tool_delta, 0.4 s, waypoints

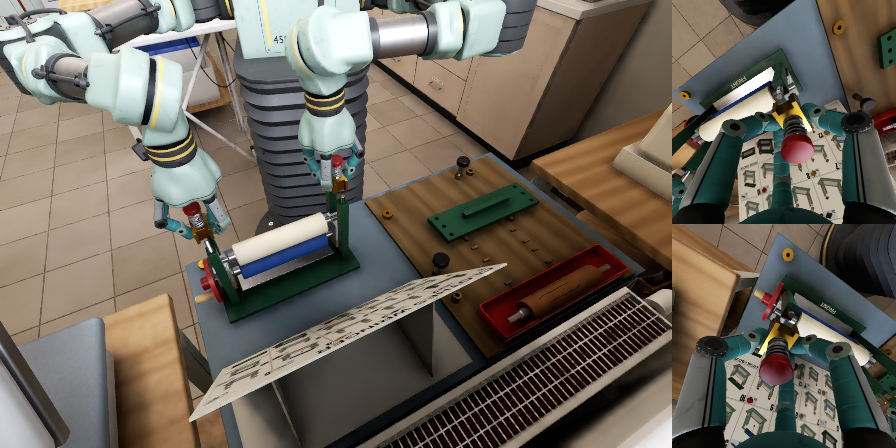R -221 420 369, -3 100 3, 90 1 45, 20, tips 0 -28 146, 9 9 142, -8 9 142. L -18 419 474, 2 100 1, 89 -2 45, 17, tips 0 30 146, 6 -8 143, -5 -8 143. Base. Camera 1369, -2 75 66, 100 2 0

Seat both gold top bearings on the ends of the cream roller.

R500501523500500500485t500531483i503481496m497480495 L500499525500500500485t500473488i479517482m521517482 B500500500
